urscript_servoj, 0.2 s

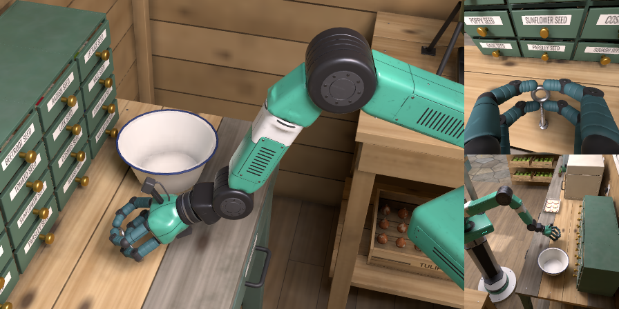R joints -56 62 96 0 -37 92, 463 605 65, 48 72 -51, 82 -57 -3, 7, tips 18 -13 130, 18 10 130, -18 9 130, -18 -10 130. Torso joints 896. Camera -362 877 1006, 64 -40 -66, -52 -86 3
servoj([-0.9837, 1.0765, 1.6702, 0.0024, -0.6429, 1.6054])
rq_move(242)
set_thumb([0.018, -0.013, 0.130])
set_index([0.018, 0.010, 0.130])
set_middle([-0.018, 0.009, 0.130])
set_ring([-0.018, -0.010, 0.130])
set_torso([0.896])

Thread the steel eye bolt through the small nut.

servoj([-0.9838, 1.0810, 1.6682, 0.0030, -0.6452, 1.6045])
rq_move(255)
set_thumb([0.018, -0.011, 0.129])
set_index([0.018, 0.005, 0.127])
set_middle([-0.018, 0.006, 0.129])
set_ring([-0.018, -0.005, 0.128])
